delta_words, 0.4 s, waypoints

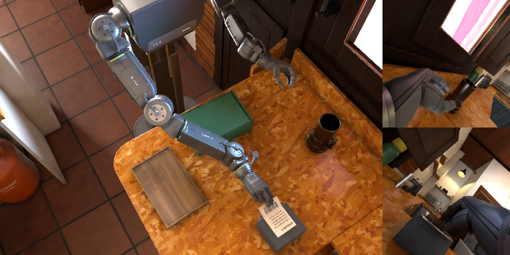R 200 1212 345, 41 64 -65, 34 -77 -54, 0, tips 13 35 103, 20 43 105, 6 43 104, -8 35 48, -18 35 43. L 298 1138 765, 19 25 -95, -98 0 -20, 20, tips 12 -23 105, 18 -56 105, 3 -55 105, -10 -56 102, -23 -58 91. Base. Camera 1307, -4 89 46, 100 5 0

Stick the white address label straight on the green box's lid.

R left 26 up 68 away 43 ccw 1t501512495i498493497m499494498r500501499l500499500 L left 2 up 1 away 2 tipaway 0 open 1t500500500i500499500m500500500r500500500l500500500 B499500499
